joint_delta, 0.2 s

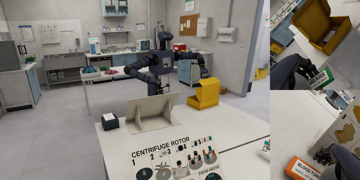R joints 65 79 -94 117 30 -53 80, 473 -387 48, 2 -1 -100, 96 -28 2, 61, tips 15 9 124, 21 85 126, 4 85 125, -12 86 122, -26 84 110. L joints 49 80 -55 133 66 -54 25, 430 250 173, 3 -2 -100, -86 51 -3, 32, tips 15 -24 124, 20 -71 125, 4 -71 125, -13 -72 121, -27 -69 109. Torso joints 724. Base. Camera 1486 -1397 726, -78 53 -34, 58 82 -5

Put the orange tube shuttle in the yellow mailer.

R478486494482470514524501t500500500i500500500m500500500r500500500l499503498 L500500500501500500500485t500489498i500506499m499504499r500501500l500499500 B500500500
